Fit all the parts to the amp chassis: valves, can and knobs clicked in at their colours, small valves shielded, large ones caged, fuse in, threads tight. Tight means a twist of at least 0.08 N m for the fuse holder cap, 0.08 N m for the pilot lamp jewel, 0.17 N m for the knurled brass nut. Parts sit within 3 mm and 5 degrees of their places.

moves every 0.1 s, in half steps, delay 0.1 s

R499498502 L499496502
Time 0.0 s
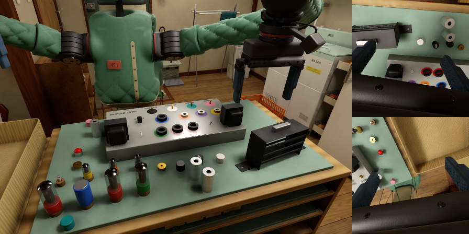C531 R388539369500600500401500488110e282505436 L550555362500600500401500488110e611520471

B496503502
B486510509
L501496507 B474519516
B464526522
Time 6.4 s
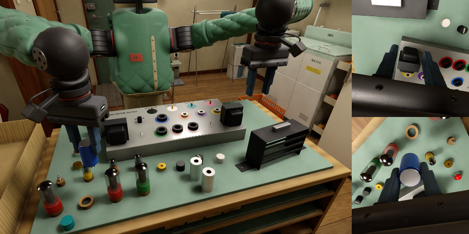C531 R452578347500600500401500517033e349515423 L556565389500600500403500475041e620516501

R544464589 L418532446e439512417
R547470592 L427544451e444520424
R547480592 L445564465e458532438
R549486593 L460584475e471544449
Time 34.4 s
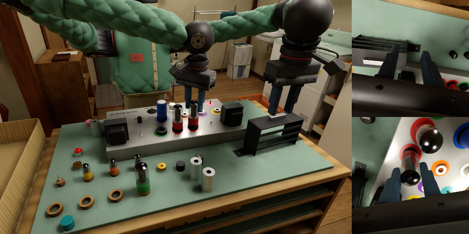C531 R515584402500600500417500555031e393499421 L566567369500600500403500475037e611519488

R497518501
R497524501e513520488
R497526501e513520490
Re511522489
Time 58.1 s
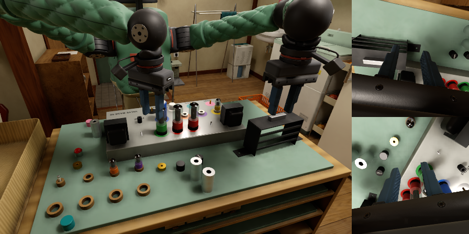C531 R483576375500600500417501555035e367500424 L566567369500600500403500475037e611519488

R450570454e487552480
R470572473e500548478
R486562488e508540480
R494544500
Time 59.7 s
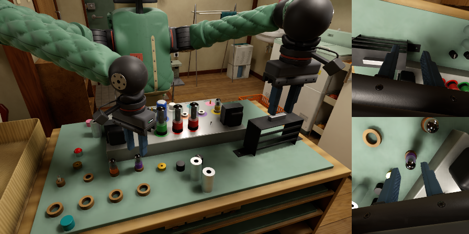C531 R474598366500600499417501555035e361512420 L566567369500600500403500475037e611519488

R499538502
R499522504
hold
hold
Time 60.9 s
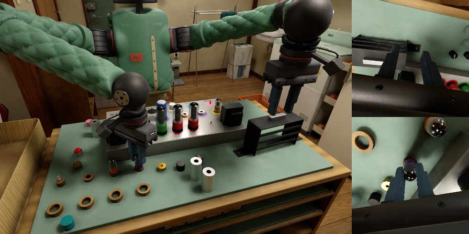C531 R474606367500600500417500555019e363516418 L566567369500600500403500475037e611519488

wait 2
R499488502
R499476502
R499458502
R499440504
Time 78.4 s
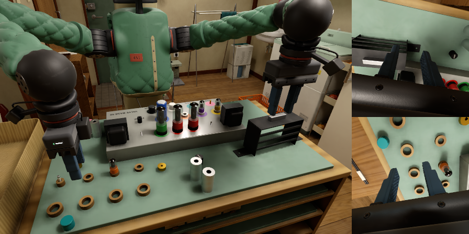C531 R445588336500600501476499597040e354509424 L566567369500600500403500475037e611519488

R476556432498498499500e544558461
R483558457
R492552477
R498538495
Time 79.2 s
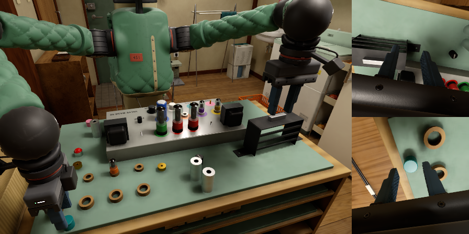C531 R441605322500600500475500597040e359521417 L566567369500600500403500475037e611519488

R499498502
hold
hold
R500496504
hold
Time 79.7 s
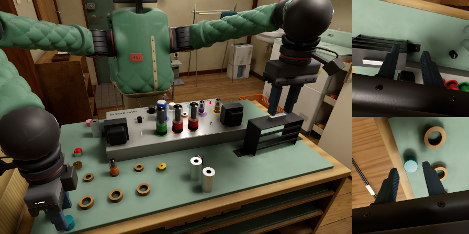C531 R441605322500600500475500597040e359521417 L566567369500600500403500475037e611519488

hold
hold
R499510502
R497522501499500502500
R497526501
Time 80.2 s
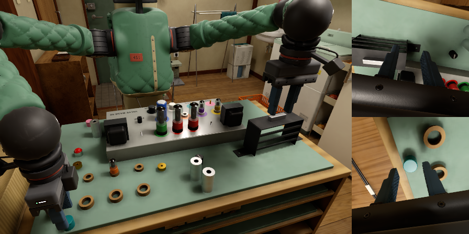C531 R441606322500600500475500597040e359522417 L566567369500600500403500475037e611519488

R499524502
R499514502
hold
hold
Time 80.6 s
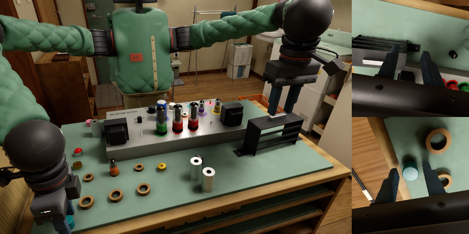C531 R441612322499600500475500597040e359524416 L566567368500600500403500475037e611519488

R499496504500500500471
hold
hold
hold
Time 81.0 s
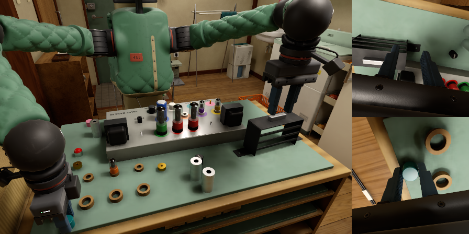C531 R441612322500600500475500597025e359524416 L566567369500600500403500475037e611519488

hold
hold
R501476503
R504454506e520492497
R511426520e518474503
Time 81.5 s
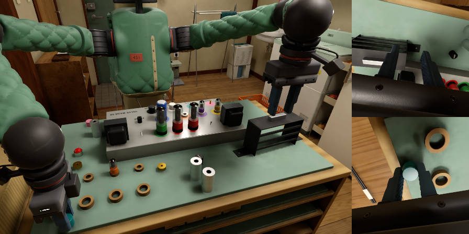C531 R441609322500600500475500597025e359524416 L566567368500600500403500475037e611519488

R520412536e514466508
R530408553
R539422565
R546432574
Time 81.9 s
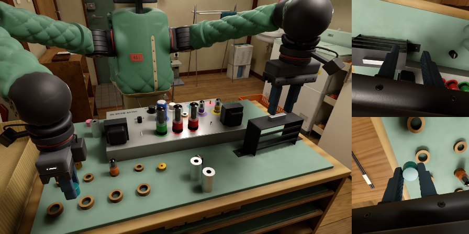C531 R446591331500600499475501597025e358513420 L566567369500600500403500475037e611519488

R550444580
R554452584e519472507
R555456589e522468509
R555464589e524474505
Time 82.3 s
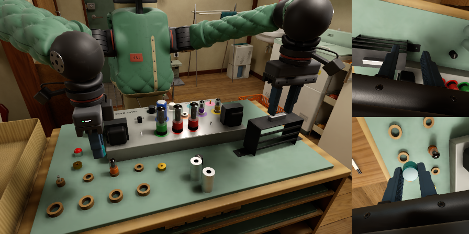C531 R458580348499600499475501597025e357504425 L566567369500600500403500475037e611519488

R558468592e526478504
R556474591e529480503
R556478591e532480502
R558476592e534480501
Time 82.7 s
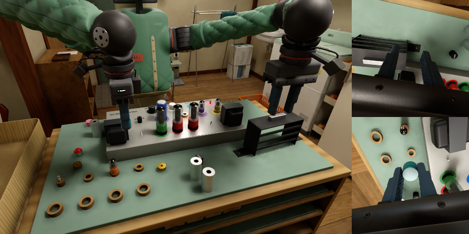C531 R470574368499600499475501597025e360496428 L566567369500600500403500475037e611519488

R556478591e537482500
R555480593e540480501
R555482593e545480501
R557484594e548482500
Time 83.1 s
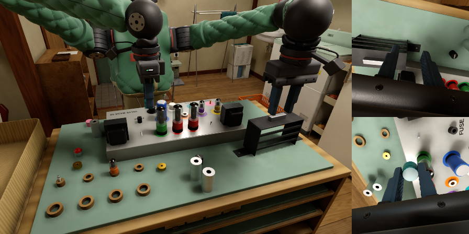C531 R483570388499600499475500597025e365489431 L566567369500600500403500475037e611519488

R558484592e551482501
R557490594e554484500
R557494594e556486499
R557500594e560488500
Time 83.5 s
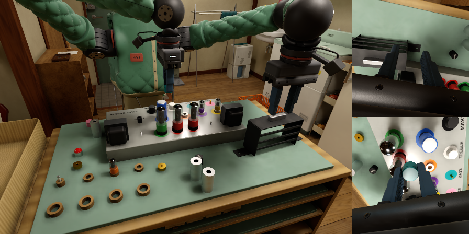C531 R496568409499600499475500597025e375482434 L566567369500600500403500475037e611519488

R554508591e563492499
R554518591e568496497
R552532586e571500494
R545552576e572510488
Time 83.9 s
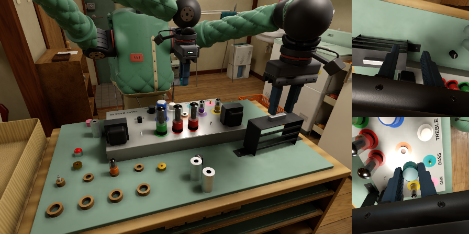C531 R509571429499600499475500597025e387477436 L566567369500600500403500475037e611519488

R537566564e569520483
R522570541e556528479
R509564521
R501548509
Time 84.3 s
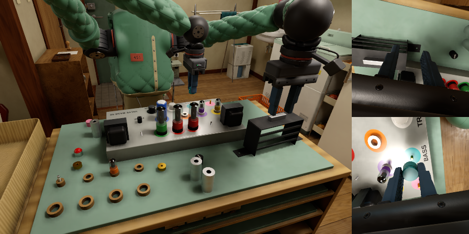C531 R516586440499600500475500597025e400478435 L566567369500600500403500475037e611519488

R498534506
R499516502
hold
R497496501
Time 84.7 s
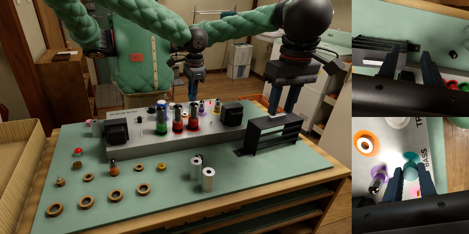C531 R517593441499600500475500597025e404481432 L566567369500600500403500475037e611519488

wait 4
R497496501
hold
hold
hold
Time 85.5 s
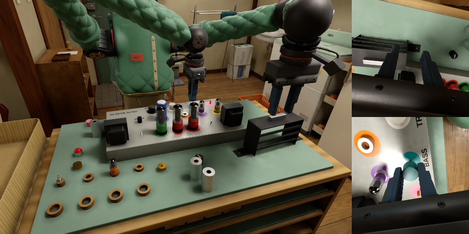C531 R516592441499600500475500597025e403481432 L566567369500600500403500475037e611519488

R497502501
R496506500
R497510501
R497514501
R497518501
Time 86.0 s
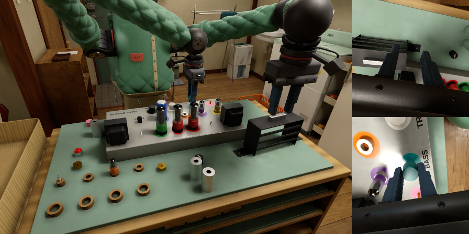C531 R516594441499600500475500597025e404482432 L566567369500600500403500475037e611519488

R497518501
R497518501
R497518501e519516490
R497518501
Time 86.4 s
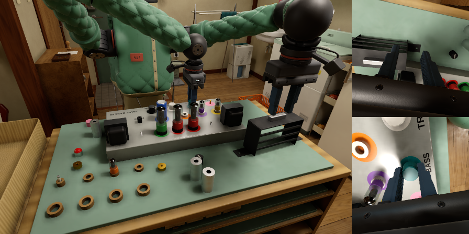C531 R516599441499600500475500597025e405484431 L566567369500600500403500475037e611519488

R497522501
R497524501500500500500
hold
hold
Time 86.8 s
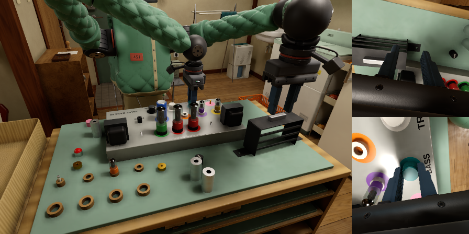C531 R516599441499600499475501597025e406484431 L566567369500600500403500475037e611519487

hold
R497508501
R497494501
R497492501
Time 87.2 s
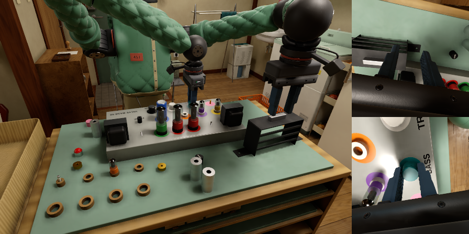C531 R516599441499600500475500597025e406484431 L566568369500600500403500475037e611519487

hold
hold
hold
R497492501500500500511
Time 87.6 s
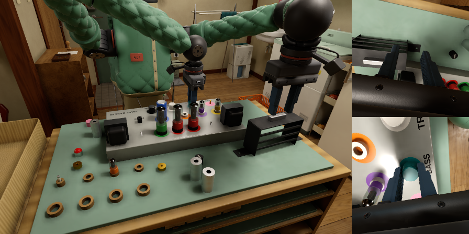C531 R516599441499600500475500597025e406484431 L566567369500600500403500475037e611519488

R497494501
R497496501
R497494501
R497482501
R494462498
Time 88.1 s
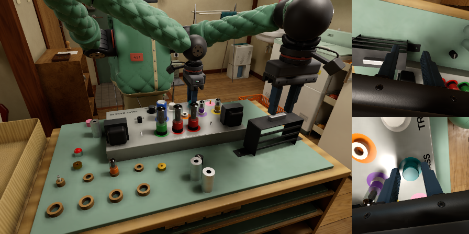C531 R516599441499600500475500597036e405483431 L566567369500600500403500475037e611519488

R486438486e474492505
R474422472e458488507
R462422455e447496503
R453432440e441506498
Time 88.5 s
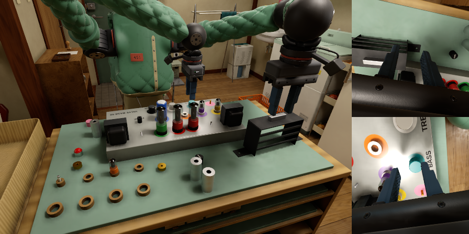C531 R514587437499600500475500597036e399479433 L566567369500600500403500475037e611519488

R447452433e443516492
R441462427e442520489
R438472423e444524488
R437476421e449526488
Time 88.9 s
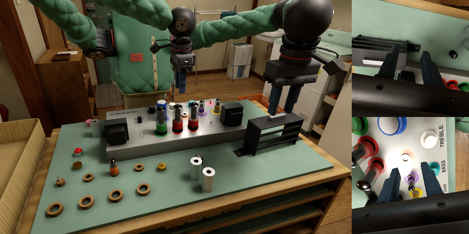C531 R503576423499600500475500597036e383480434 L566567369500600500403500475037e611519488

R439484422e454530486
R437488421e456532487
R437494421e460532486
R437498421e465534486
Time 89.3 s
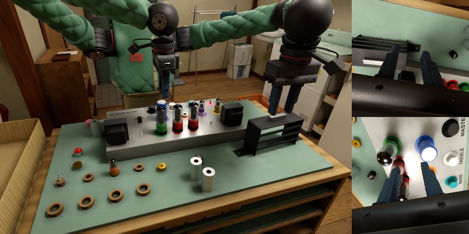C531 R489572405500600500475500597036e370484433 L566567369500600500403500475037e611519488

R437502421e467536485
R439504422e472536484
R437510421e474538483
R437516421e477540482
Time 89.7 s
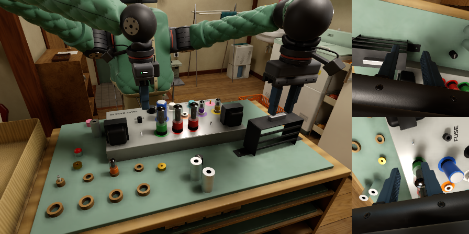C531 R476573387500600500475500597036e360490432 L566567369500600500403500475037e611519488

R440524424e482542480
R443534427e487544478
R450552437e493548475
R458564449e500550474
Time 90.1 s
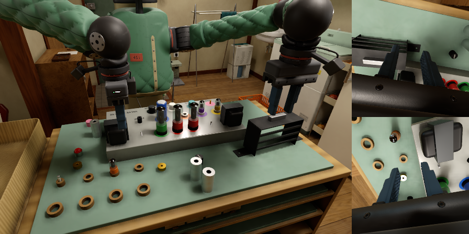C531 R463579369500600500475500597036e354497430 L566567369500600500403500475037e611519488

R472564467e505544476
R486554488e511534478
R494540498e512528481
R499526502e513524484
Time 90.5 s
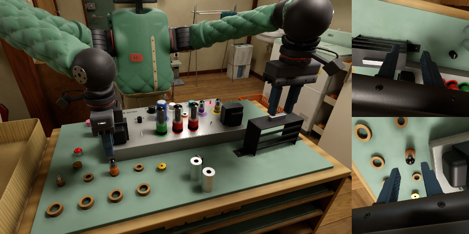C531 R457593361499600500475500597036e352504426 L566567368500600500403500475037e611519488

R499512502e514518486
Re513514488
hold
R499498502
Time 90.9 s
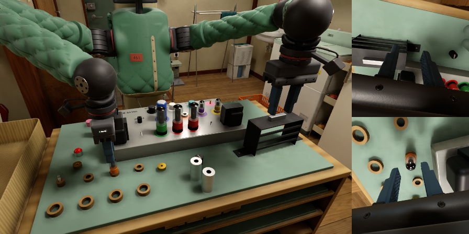C531 R456597361499600500475500597036e352506425 L566567369500600500403500475037e611519488

hold
hold
R501496503
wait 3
R499516504501500498500
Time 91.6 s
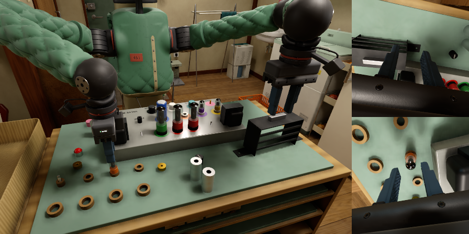C531 R457597361499600500475500597036e352506425 L566567369500600500403500475037e611519488

R499534504
R499544502e516526483
R499538502e517522483
R499522502e514520486
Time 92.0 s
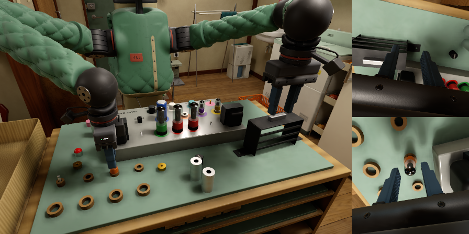C531 R457603361500600500475500597036e353509424 L566567369500600500403500475037e611519488

Re513514490
hold
R499496502498500499473
hold
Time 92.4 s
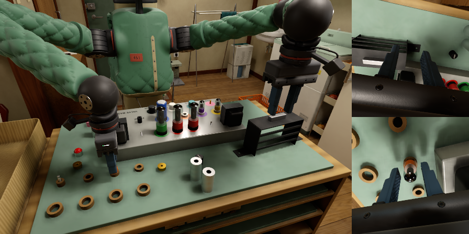C531 R457607361500600500475500597036e353510423 L566567369500600500403500475037e611519488

hold
hold
hold
hold
R499488502
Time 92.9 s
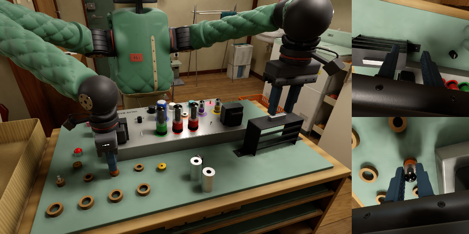C531 R457607361500600500475501597019e353510424 L566567369500600500403500475037e611519488

R499476502
R499458504
R500442504
R504422510e513480505
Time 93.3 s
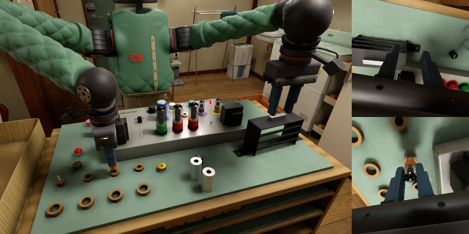C531 R457600362500600499475501597019e352508425 L566567369500600500403500475037e611519488

R512408518e516470509
R522404526e520468508
R529408535e525468508
R539420548e530470506
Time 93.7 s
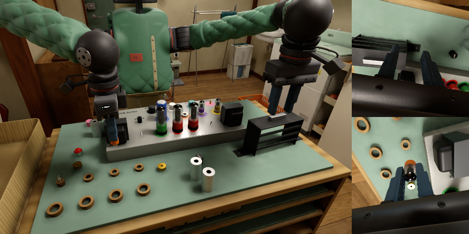C531 R460581366501600499475501597019e352500429 L566567369500600500403500475037e611519488

R550428559e535470505
R555444567e542472502
R559458573e545476501
R564472577e548480498
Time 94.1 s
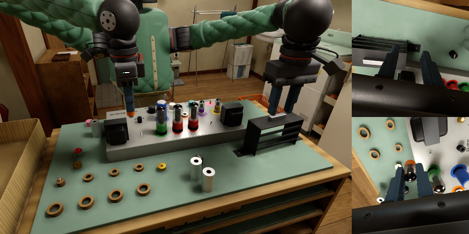C531 R472568379500600499475501597019e357491432 L566567369500600500403500475037e611519488

R564482577e552484495
R566490578e554484494
R564496577e556486495
R564502577501500498500e559490493
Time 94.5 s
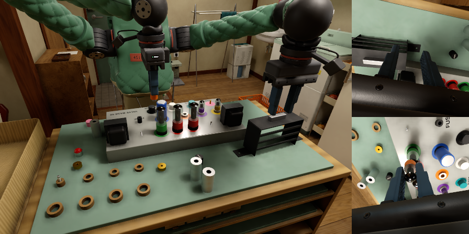C531 R486565395500600499475501597019e366484434 L566567369500600500403500475037e611519488

R565510580e562494490
R562520577e565498489
R558534571e565504487
R550552563e566514481
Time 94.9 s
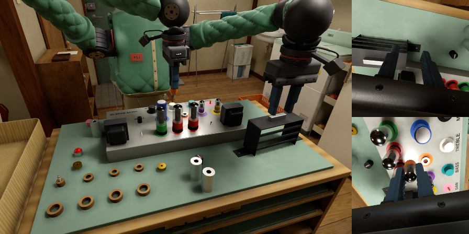C531 R501568412500600499475501597019e378480434 L566567369500600500403500475037e611519488

R540562551e558522478
R523560533e544526477
R509554516e530528478
R501542507
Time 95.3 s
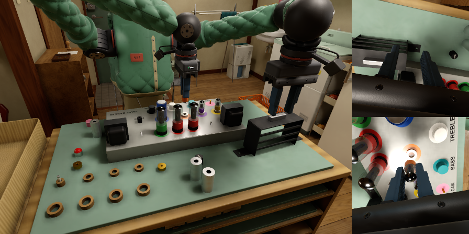C531 R509582421500600499475501597019e389481432 L566567369500600500403500475037e611519488

R499528504
R497512501
hold
hold
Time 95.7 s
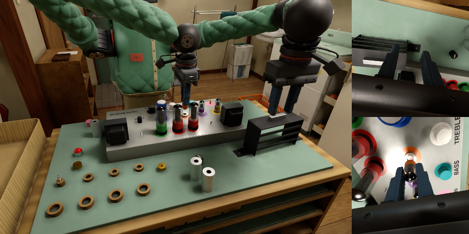C531 R509588422501600500475501597019e391484430 L566567369500600500403500475037e611519488

hold
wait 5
R496502500
R496506500
R497510501
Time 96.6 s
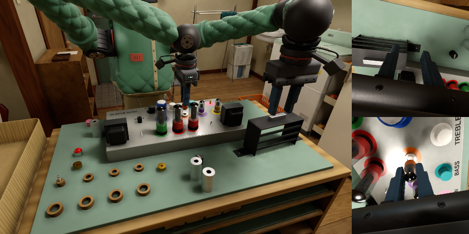C531 R509588421501600500475501597019e391484430 L566567369500600500403500475037e611519488

R497514501
R497516501
R497516501
R497516501
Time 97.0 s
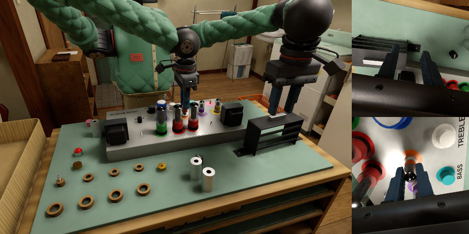C531 R509592421501600500475500597019e392486429 L566567369500600500403500475037e611519488

R497518501
R497520501
R497524501
R497526501
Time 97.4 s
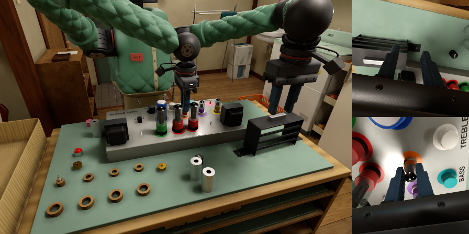C531 R509594422500600500475500597019e393487428 L566567369500600500403500475037e611519488

hold
hold
hold
R496510500e510508496
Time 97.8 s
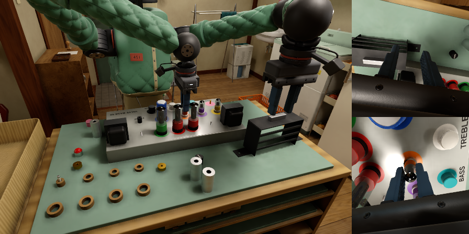C531 R509594422500600500475500597019e393488428 L566567369500600500403500475037e611519487

R496496500
R496492500
hold
R497492501498500499500
